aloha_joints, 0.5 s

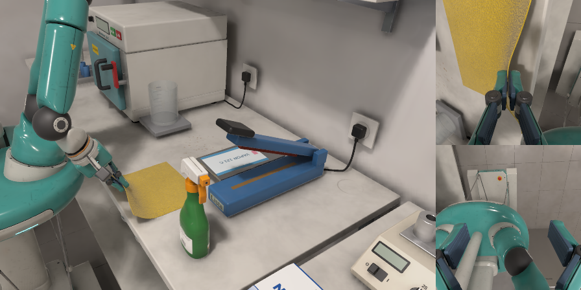R joints -30 1 88 -17 100 28, 345 -170 365, 0 0 -100, 0 -100 0, 96. L joints -11 16 145 -66 57 67, 311 292 62, 0 51 -86, 1 -86 -51, 2. Torso joints 535. Camera 1027 89 596, -71 49 -51, 56 83 2
[-0.185, 0.274, 2.523, -1.145, 0.996, 1.171, 0.02, -0.521, 0.025, 1.539, -0.305, 1.750, 0.494, 1.00, 0.535]

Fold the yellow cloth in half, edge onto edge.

[0.202, -0.040, 2.375, -0.730, 0.838, 0.323, 0.00, -0.523, 0.025, 1.538, -0.306, 1.750, 0.495, 1.00, 0.535]
